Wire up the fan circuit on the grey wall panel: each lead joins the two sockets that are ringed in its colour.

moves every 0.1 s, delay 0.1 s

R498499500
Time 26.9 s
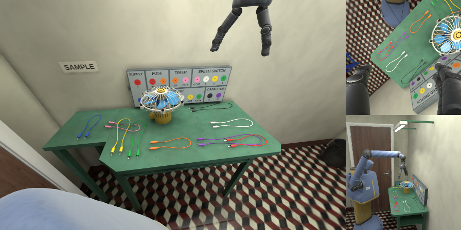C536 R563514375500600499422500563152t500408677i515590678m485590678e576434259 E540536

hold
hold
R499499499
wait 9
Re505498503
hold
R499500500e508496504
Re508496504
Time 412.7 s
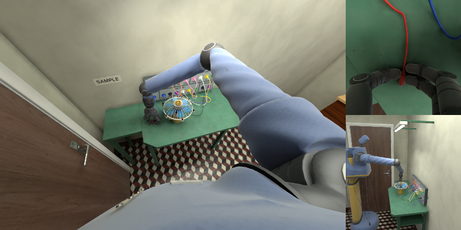C553 R457712389499600496599500484007t500484659i515514660m485513661e549566385 E488553

Ri500495500
Ri500495500
Ri500495500
Ri500495500
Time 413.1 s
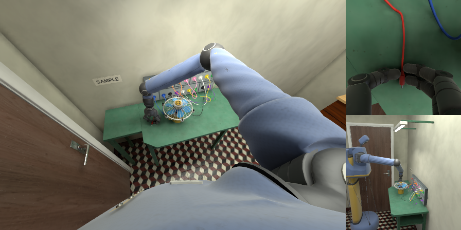C553 R457712389499600496599500484007t500482659i515508660m485514661e549566385 E488553

Ri500495500
Rt500504499i500499500m500497499
Rt500509496i500496497m500493496
Rt500513493i500493495m500489494
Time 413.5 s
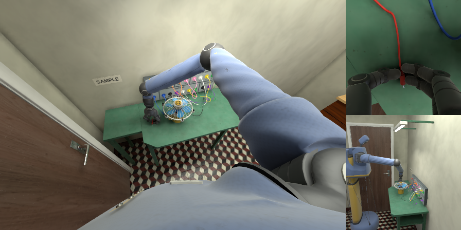C553 R457712389499600496599500484004t500483658i515505660m485514660e549566385 E488553

Rt500513493i500491495m500488494
Rt500509496i500494497m500491496
Rt500508496
Rt500509496i500494497m500490496
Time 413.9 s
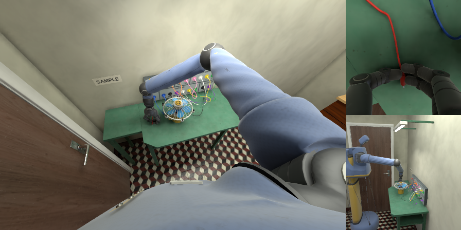C553 R457712389499600496599500485001t500486658i515504659m485514660e549566385 E488553

Rm500491496
hold
Rt500510495i500493496m500489495
Rt500511493i500492495m500488494
Rt500512493i500491495m500487494
hold
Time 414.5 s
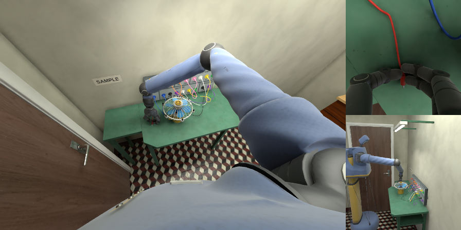C553 R457712389499600496599500485000t500486658i515504659m485514660e549566385 E488553

R499500499t500511494i500492495m500488494
Rt500512493i500491495m500487494
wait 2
R498489498
R497476497
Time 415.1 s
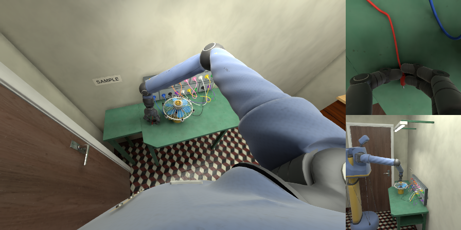C553 R457712389499600496599500485000t500486658i515503659m485513660e549567385 E488553

R495464497500502500500t500511494i500492495m500488494
R493456497500505500500t500509495i500494496m500490495
R490448499500513499500t500510495e503473501
R488442502499521499500t500511494i500492495m500488494e501472501
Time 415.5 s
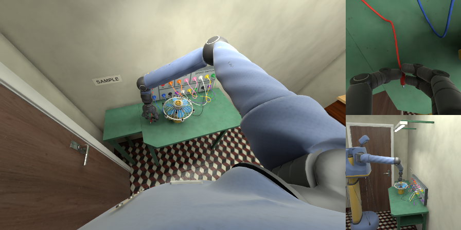C553 R456699388499600496598501481000t500486658i515503659m485513661e551559386 E488553

R486439503499525500500t500512493i500491495m500487493
R487437505500526500500t500513493
R490438507500529499500i500491494
R493438510499531499500
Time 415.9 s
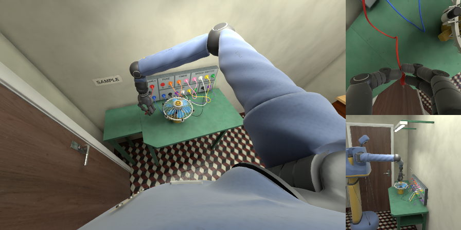C553 R451674390497600497586501449000t500486658i515503659m485513661e554547386 E488553

R498440515499533500500e507474498
R502442519500536500500e509471497
R506444521500537500500e508460495
R507448522500536500500e504446492
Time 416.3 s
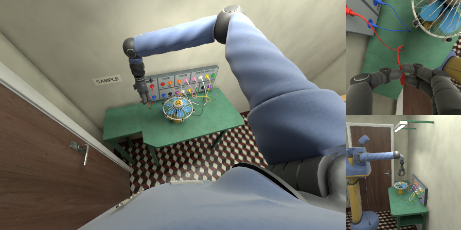C553 R450647396496600498552500414000t500486658i515503659m485513661e558534385 E488553

R511456524500536500500e503446490
R514464525499537500500e505457490
R519473526499537500500e510471492
R523480528500536500500e514488496
